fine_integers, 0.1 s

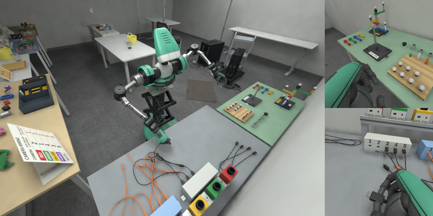R 577 -349 864, 9 49 -87, 98 -19 -1, 6, tips 18 32 107, 18 60 109, 6 45 63, -10 43 56, -22 42 51. L 440 470 991, 44 -20 -88, -42 -91 0, 14, tips 17 -27 107, 17 -68 108, 6 -43 74, -10 -40 66, -21 -39 59. Base. Camera 1010 -765 1748, -58 46 -68, 61 79 2
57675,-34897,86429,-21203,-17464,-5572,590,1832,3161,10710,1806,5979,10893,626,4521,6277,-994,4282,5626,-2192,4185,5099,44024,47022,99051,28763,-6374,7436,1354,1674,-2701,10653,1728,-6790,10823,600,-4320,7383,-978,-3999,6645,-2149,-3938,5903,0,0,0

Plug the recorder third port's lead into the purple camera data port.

57743,-34853,91231,-21171,-17462,-5551,0,1932,4512,9958,2130,4529,10045,626,4521,6268,-994,4376,5534,-2177,4181,5039,44015,47032,99036,28762,-6374,7434,1347,1680,-2707,10653,1712,-6810,10821,599,-4323,7395,-981,-3991,6642,-2146,-3939,5881,2,-2,0
